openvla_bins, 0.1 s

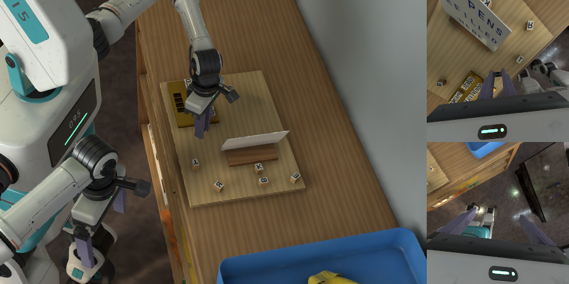R -220 186 1366, -7 62 78, -37 71 -60, 128. L -31 -33 1851, -6 62 78, -48 67 -57, 21. Base. Camera 1507, 7 -62 -78

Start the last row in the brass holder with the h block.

128 128 128 128 128 128 255 123 120 133 131 104 99 0 128 128 128
